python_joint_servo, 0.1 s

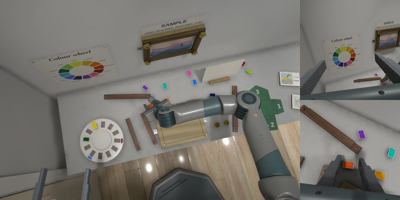R joints 65 31 -81 104 -141 82 74, 691 -127 844, 51 -1 -86, -2 -100 0, 45. L joints 151 -8 136 139 111 94 -147, 565 264 1270, 81 -55 -21, -55 -83 6, 128. Torso joints 716. Base. Camera 465 19 2000, 20 -13 -97, -54 -84 0
right.servo_j([1.135, 0.543, -1.411, 1.823, -2.461, 1.436, 1.298])
right.gripper.move(0.045)
left.servo_j([2.629, -0.136, 2.366, 2.427, 1.937, 1.648, -2.559])
left.gripper.move(0.128)
torso.move(0.716)
base.move(0.000, 0.000, 0.000)

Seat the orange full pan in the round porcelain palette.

right.servo_j([1.136, 0.537, -1.411, 1.820, -2.462, 1.438, 1.300])
